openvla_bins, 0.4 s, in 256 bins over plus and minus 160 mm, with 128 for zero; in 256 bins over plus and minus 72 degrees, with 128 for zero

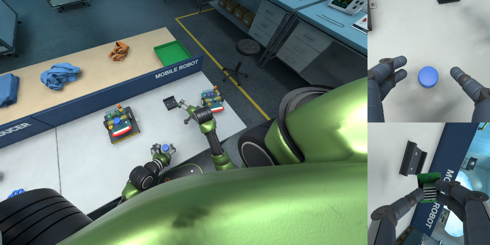R -6 -110 782, -59 -47 65, -50 -42 -76, 15, tips 0 -15 145, 12 18 146, -12 17 146. L -115 138 711, -6 -36 93, 100 -8 4, 67, tips 0 43 145, 12 -42 146, -12 -42 146. Base. Camera 1634, 0 -43 -90

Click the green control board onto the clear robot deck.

158 106 131 116 118 192 1 128 128 128 128 128 128 128 128 128 128 129 130 128 128 128 138 128 128 128 128 128 128 128 128 128 128 128 128
